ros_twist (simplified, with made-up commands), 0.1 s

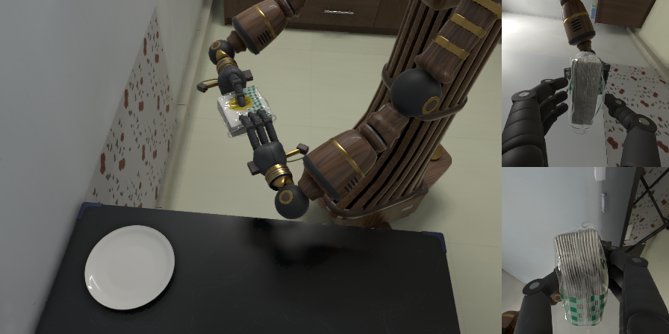R 534 32 895, 11 99 4, -4 5 -100, 27, tips 0 -22 144, 23 22 147, 0 23 147, -23 22 146. L 534 103 897, 0 -100 0, -4 0 -100, 54, tips 0 37 145, 23 -35 147, 0 -35 147, -23 -35 146. Camera 808 750 1713, -22 -53 -82, -93 37 1

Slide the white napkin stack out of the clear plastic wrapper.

right_twist: {linear: {x: 0.000, y: 0.000, z: 0.000}, angular: {x: 0.00, y: 0.00, z: 0.00}}
right_gripper: {position: 0.012}
right_thumb: {thumb_x: 0.000, thumb_y: 0.000, thumb_z: 0.000}
right_index: {index_x: 0.000, index_y: 0.000, index_z: 0.000}
right_middle: {middle_x: 0.000, middle_y: 0.000, middle_z: 0.000}
right_ring: {ring_x: 0.000, ring_y: 0.000, ring_z: 0.000}
left_twist: {linear: {x: 0.000, y: 0.000, z: 0.000}, angular: {x: 0.00, y: 0.00, z: 0.00}}
left_gripper: {position: 0.042}
left_thumb: {thumb_x: 0.000, thumb_y: -0.060, thumb_z: 0.000}
left_index: {index_x: 0.000, index_y: 0.061, index_z: 0.000}
left_middle: {middle_x: 0.000, middle_y: 0.058, middle_z: 0.000}
left_ring: {ring_x: 0.000, ring_y: 0.059, ring_z: 0.000}
